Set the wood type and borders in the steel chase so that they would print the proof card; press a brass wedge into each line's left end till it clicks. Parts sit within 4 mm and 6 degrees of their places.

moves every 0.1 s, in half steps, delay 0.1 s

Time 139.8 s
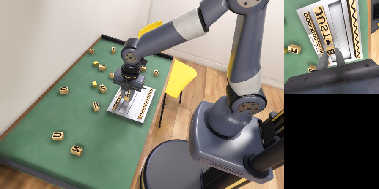C547 R502647372500600500595500469023e560528361

R502522501
R505516504
R503512505
R502506504
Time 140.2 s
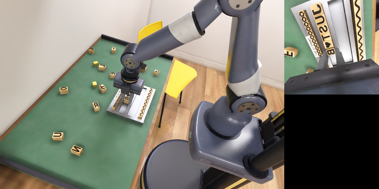C547 R502652373500600500595500469023e557530362

hold
hold
R502500501500500500510
R502500501500500500505
hold
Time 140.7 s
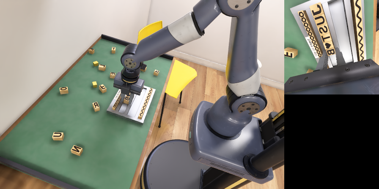C547 R502652373500600500595500470029e557530362

R502500501
R502490501
R502472501
R497456508
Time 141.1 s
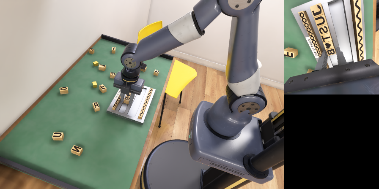C547 R502651373500600500595500470028e557530362

R492448519500498500500
R483458540500494500500
R471478566500490500500
R459496587500488500510
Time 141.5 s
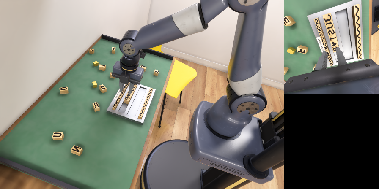C547 R499642379500600500596500472028e561528363

R451506604500486500500
R449514613500484500500
R449524613500484500500
R459528595500486500500
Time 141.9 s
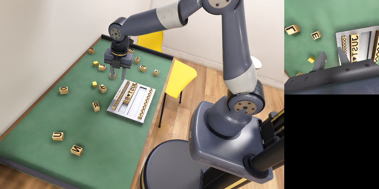C547 R488644402500600500599500483038e553535373

R473524563502490501500
R485516532
R496506512
hold
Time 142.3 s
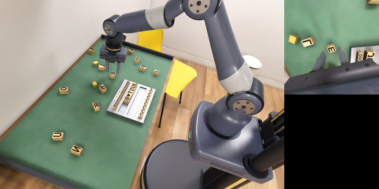C547 R483649414500600500599500489038e546544382

hold
hold
R502514497500498500500
R504526495
R504526498500498500500
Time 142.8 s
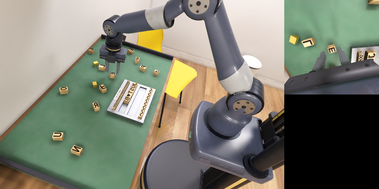C547 R483650414500600500599500489038e546544382

R503516500
R503508500
hold
hold
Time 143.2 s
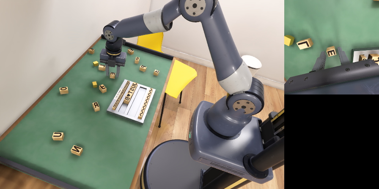C547 R483654414500600500600500490038e544546383

R500498500500500500476
hold
R503500500
hold
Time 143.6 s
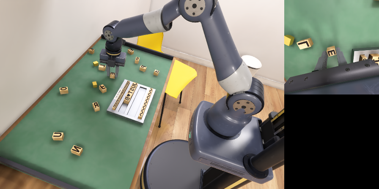C547 R483654414500600500600500490025e544546383

R503498500
hold
R503496500
R503482500
R501464498
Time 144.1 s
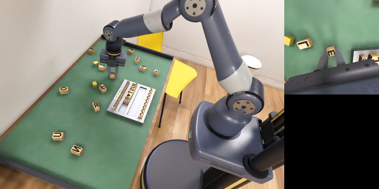C547 R483654414500600500600500490023e544546383

R505446491500502500500
R510440477500504500500
R520450455500506500500
R529470434500508500500
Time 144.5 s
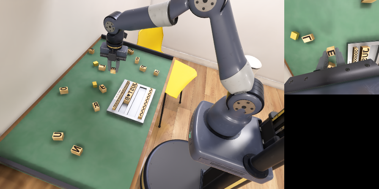C547 R484643410500600500599500488023e549541380

R533484416500510500500
R537494407500512500500
R540498404498514499500
R540502404497514500500
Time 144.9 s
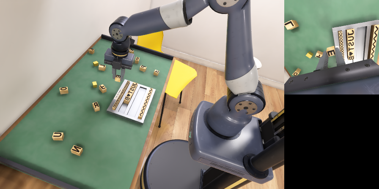C547 R491640392500600501598500480023e556533370

R539512406499514502500
R536522412500512500500
R528524435498508499500
R518520461498506499500
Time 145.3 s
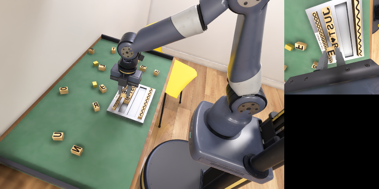C547 R499643372500600501596500471023e561528361

R508512483
hold
hold
hold
R500510500
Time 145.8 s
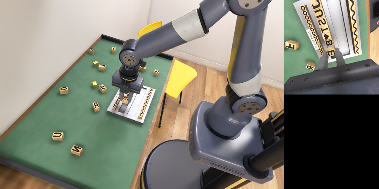C547 R500646369500600500595500469023e560528359

R500522500
R502526501
R503522502
R502516504
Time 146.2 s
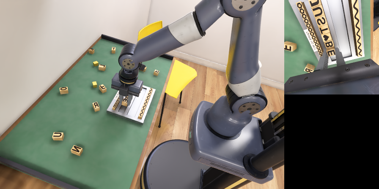C547 R500650369500600500595500469023e557530360

R503512505
hold
hold
hold
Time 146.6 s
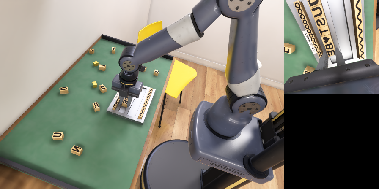C547 R500652369500600500595500469023e556531360

R503502502500500500510
R503502502500500500505
hold
hold
R500488500
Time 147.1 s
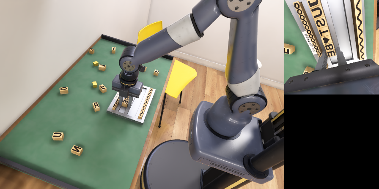C547 R500653369500600500595500469028e556531361

R500472500
R498454506502496501500
R495444516502492501500
R483448535500484503500
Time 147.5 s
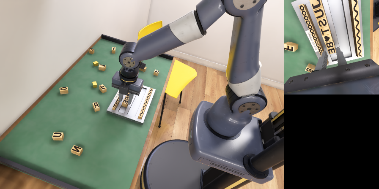C547 R500647370500600500595500470028e559529360

R467468558502474507500
R455486579504464508506
R450496593507456508500
R445498599508452509500
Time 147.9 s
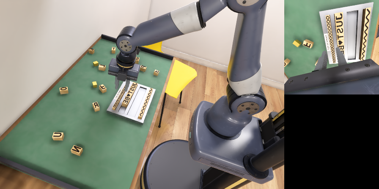C547 R494640381496600502599505488032e560529364

R444500601508452509500
R444500601510452510500
R444500601510452510500
R445498599511452509500
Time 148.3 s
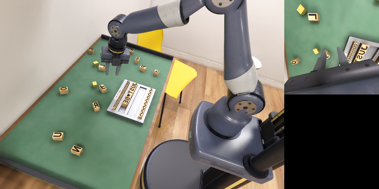C547 R481640403488599504596510525034e553535374

R445498602514452508500
R444498601514452508500
R445500599514452508500
R445504599517454508500
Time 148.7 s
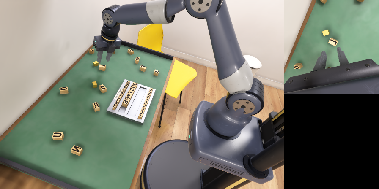C547 R469640425481598507581512558034e547545384

R445514599518454506500
R445522599518454506500
R446526598518456506500
R454526581515462507500
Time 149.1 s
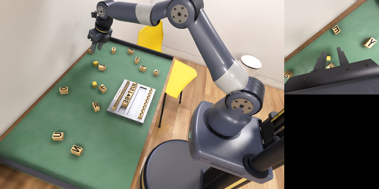C547 R457643447473596510555506583034e540560396

R469524552512474504500
R483516528508486503500
hold
hold
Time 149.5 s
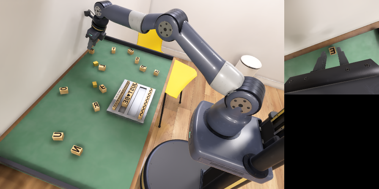C547 R449648460468594512536500593034e535577403

hold
R501498498
R503500500
R504512498498500496500
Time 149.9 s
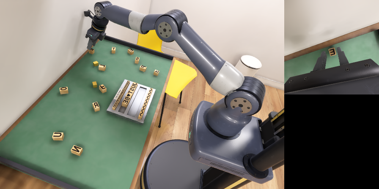C547 R449648460468594513536500593034e535577403

R506524499498500493500
R504526498498498496500
R504518498
R503506500500500500500
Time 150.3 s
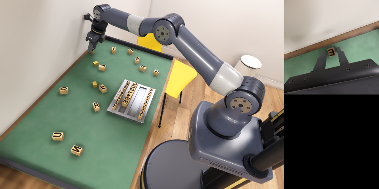C547 R450652460471595511536500593034e534581404

R501502498
hold
R501498498500500500476
hold
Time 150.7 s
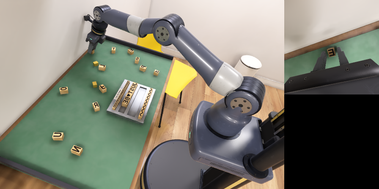C547 R450653460471595511536500593034e534581404

hold
hold
hold
hold
R504498498
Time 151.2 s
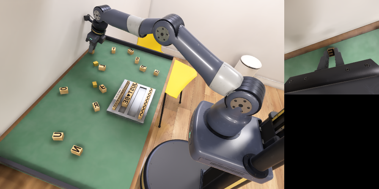C547 R450653460471595511536500593019e534582404

R512494494
R523492487
R535492479
R544496471
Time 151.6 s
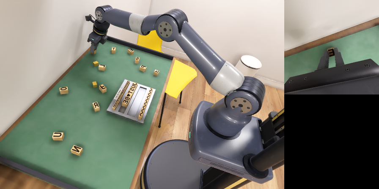C547 R453653458471595511536500593019e535576403

R548496469
R548496472
R539498477
R530500481
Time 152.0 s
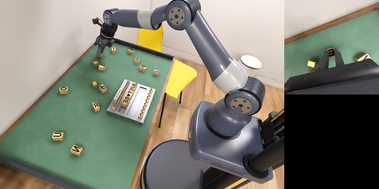C547 R462652452471595511536500593019e541562400

R523502487
R517504491
R511504493
hold
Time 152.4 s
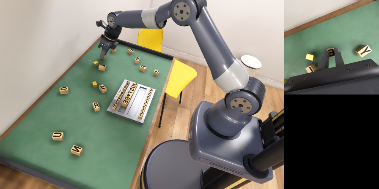C547 R467653449471595511536500593019e543557398

hold
R503498500500500500510
R503498500500500500509
hold
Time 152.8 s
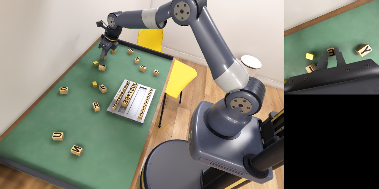C547 R467653449471595511536500593029e544557398

hold
R501496498
R501480498
R500464500500502500500
R500454500497510500500
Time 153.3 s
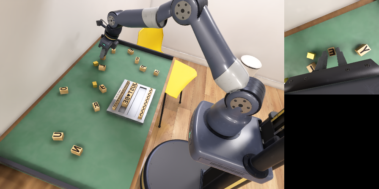C547 R467651449471595511536500593028e544556398

R501456498491522498500
R501472498485542496500
R500490500479562494510
R500500500476580491500
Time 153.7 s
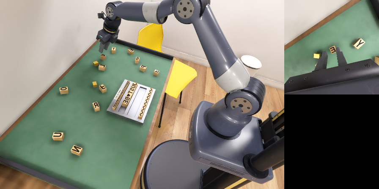C547 R467644449475596510557506582028e545555397

R500500500476590489500
R498498499477596487500
R501500498480596487500
R501510498484596488500
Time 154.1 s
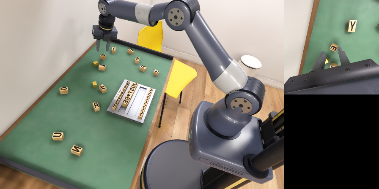C547 R466644449489599505596509527038e540562399

R500518500488590486500
R500522500493566489500
R501520498498542493500
R501510498500520497500
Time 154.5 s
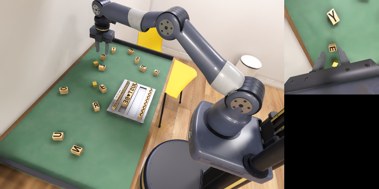C547 R466648449499600501595501470038e535573401

hold
hold
hold
R504512498500500500500
R508526496500502500500
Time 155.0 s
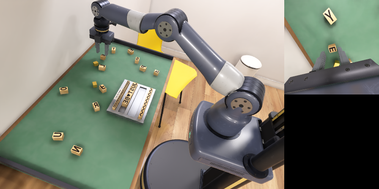C547 R466649449500600500594500465038e534575401

R507526498
R503518500499500502476
R503508500
R503502500500500500500
